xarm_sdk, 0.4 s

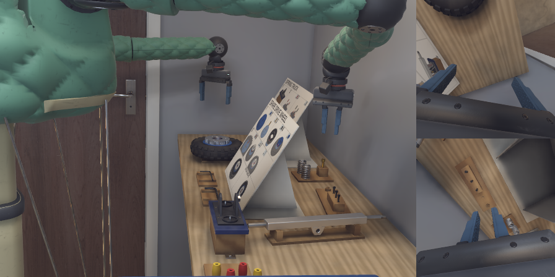R 798 -226 219, -1 0 -100, -62 78 1, 24. L 886 488 181, 0 0 -100, -41 91 0, 110. Base. Camera -413 -1347 591, 55 80 -25, 83 -56 3
right.set_servo_cartesian([797.7, -226.4, 219.4, 179.7, -0.3, -141.7])
right.set_gripper_position(187)
left.set_servo_cartesian([886.3, 487.8, 181.0, -180.0, 0.2, -155.6])
left.set_gripper_position(850)
base.move(0.0, 0.0, 0.0)

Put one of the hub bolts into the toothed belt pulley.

right.set_servo_cartesian([799.4, -256.5, 128.2, 179.9, -0.1, -130.4])
left.set_servo_cartesian([886.4, 487.9, 181.5, -180.0, 0.1, -155.6])
